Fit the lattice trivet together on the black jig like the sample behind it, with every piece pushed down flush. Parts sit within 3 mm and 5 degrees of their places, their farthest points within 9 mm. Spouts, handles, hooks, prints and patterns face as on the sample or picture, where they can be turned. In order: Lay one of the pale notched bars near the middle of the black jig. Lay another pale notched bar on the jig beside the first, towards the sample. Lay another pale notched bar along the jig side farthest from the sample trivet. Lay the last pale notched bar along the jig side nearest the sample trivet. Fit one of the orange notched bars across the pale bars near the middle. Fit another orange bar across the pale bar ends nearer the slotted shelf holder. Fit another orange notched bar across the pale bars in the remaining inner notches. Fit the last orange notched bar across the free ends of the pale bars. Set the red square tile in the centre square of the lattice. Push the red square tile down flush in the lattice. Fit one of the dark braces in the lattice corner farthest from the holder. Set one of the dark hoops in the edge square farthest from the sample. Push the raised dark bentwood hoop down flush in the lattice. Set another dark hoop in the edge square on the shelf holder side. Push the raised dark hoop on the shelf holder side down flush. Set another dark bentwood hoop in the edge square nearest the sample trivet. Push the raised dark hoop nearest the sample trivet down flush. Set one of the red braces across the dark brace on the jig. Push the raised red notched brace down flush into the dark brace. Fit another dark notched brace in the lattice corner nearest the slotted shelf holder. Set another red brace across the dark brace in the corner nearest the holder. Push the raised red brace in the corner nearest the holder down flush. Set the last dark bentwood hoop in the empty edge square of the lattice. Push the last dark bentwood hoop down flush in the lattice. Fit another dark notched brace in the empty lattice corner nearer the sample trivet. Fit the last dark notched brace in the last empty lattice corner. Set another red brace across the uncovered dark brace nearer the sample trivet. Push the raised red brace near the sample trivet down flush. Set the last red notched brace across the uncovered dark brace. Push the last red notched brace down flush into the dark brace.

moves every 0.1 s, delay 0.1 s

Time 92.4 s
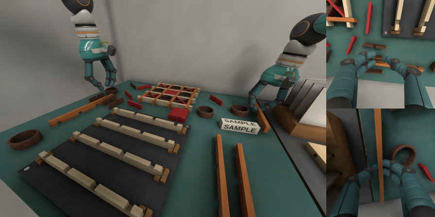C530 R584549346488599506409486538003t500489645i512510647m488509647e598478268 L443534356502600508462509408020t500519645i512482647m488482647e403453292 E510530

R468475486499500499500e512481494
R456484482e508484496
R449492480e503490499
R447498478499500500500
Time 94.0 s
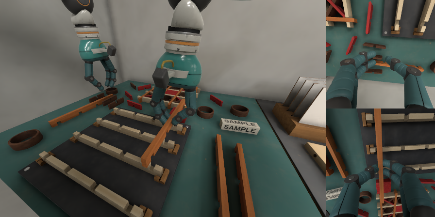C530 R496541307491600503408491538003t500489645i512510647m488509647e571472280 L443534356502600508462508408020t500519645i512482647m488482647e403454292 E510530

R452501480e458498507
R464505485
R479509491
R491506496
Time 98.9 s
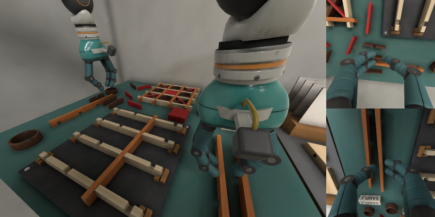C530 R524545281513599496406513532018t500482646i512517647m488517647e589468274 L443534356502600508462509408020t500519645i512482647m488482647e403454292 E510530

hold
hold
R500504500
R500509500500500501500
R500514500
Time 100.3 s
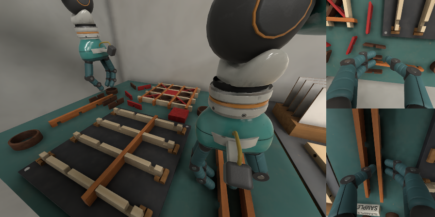C530 R524554282512599496406512532014t500483646i512515647m488515647e588474274 L443534356502600508462509408020t500519645i512482647m488482647e403454292 E510530

Rt500505500i500494500m500494500
Rt500505500i500494500m500494500
Rt500501499i500498499m500498499
Rt500514494i500490495m500490495
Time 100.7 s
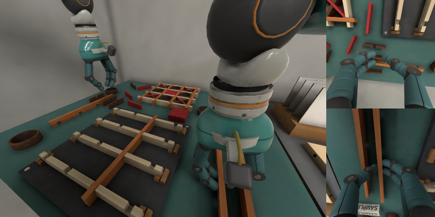C530 R524554282512599496406512532007t500487647i512510648m488510648e588473274 L443534356502600508462509408020t500519645i512482647m488482647e403454292 E510530

Rt500526485i500481489m500481489
Rt500533478i500474485m500474485
Rt500532479i500475486m500475486
Rt500531480m500474486
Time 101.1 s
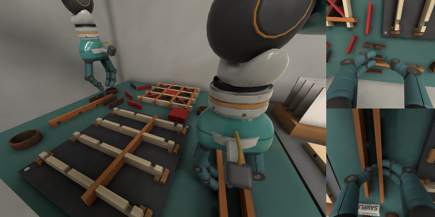C530 R524554282512599496406512532003t500489645i512509646m488509646e588474274 L443534356502600508462508408020t500519645i512482647m488482647e403454292 E510530

Ri500474486
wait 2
R500491500
R498481501e500485501
R489474505501501502500
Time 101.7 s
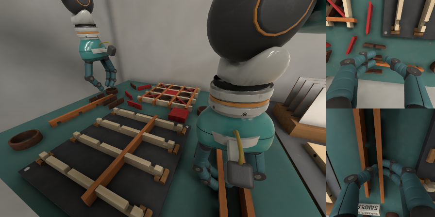C530 R524551282512599496406512532003t500489645i512509646m488509646e588471274 L443534356502600508462508408020t500519645i512482647m488482647e403454292 E510530

R477473510501502503500
R465481515501503504500
R457490519501503505500
R456496520502503505500
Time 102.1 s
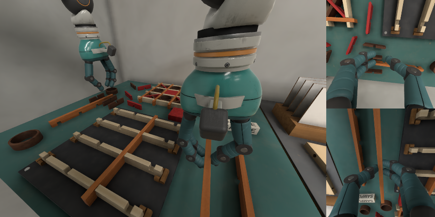C530 R512542286507600497407507535003t500489645i512509646m488509646e579468278 L443534356502600508462508408020t500519645i512482647m488482647e403454292 E510530

R459500518502503504500
R470505513502502503500
R483508507501501503500
R493506503
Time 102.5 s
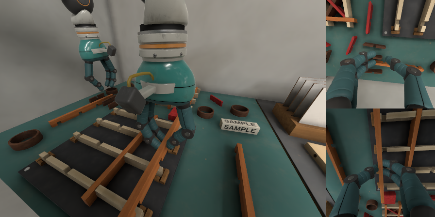C530 R496542293501600499408502539003t500489645i512509646m488509646e568471280 L443534356502600508462509408020t500519645i512482647m488482647e403454292 E510530

hold
hold
hold
R502502500502500503500
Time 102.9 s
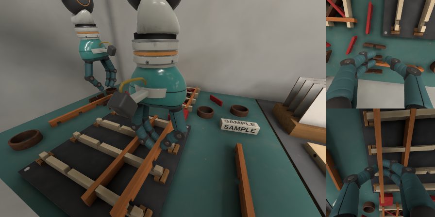C530 R495543293500600499408500539003t500489645i512509646m488509646e568472280 L443534356502600508462509408020t500519645i512482647m488482647e403454292 E510530

R502503500504500506500e514500498
R502503500
R501503500
hold
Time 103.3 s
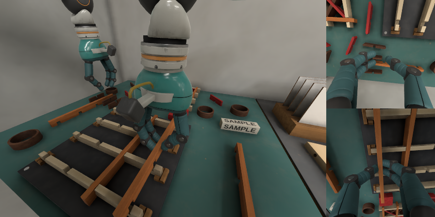C530 R496544294495600503408494539003t500489645i512509646m488509646e572472280 L443533356502600508462509408020t500519645i512482647m488482647e403453292 E510530

hold
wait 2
R499501500
R499502500499500501500
R500504500
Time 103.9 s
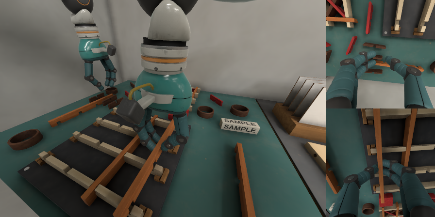C530 R496545294495600503408494539003t500489645i512509646m488509646e572472280 L443534356502600508462509408020t500519645i512482647m488482647e403453292 E510530

R500505500
R500505500
R500505500
R500505500
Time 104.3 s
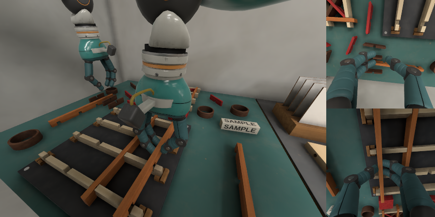C530 R496547294494600502408494539003t500489645i512509646m488509646e572474280 L443534356502600508462509408020t500519645i512482647m488482647e403453292 E510530

R500505500
R500505500
R500506500
R500506500
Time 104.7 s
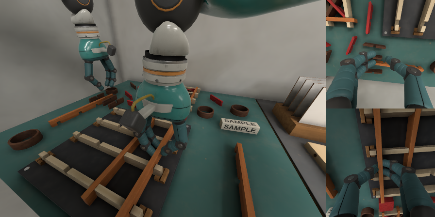C530 R496549294494600502408494539003t500489645i512509646m488509646e572475280 L443534356502600508462509408020t500519645i512482647m488482647e403454292 E510530

R500505500
R500505500
R500505500
R500504500
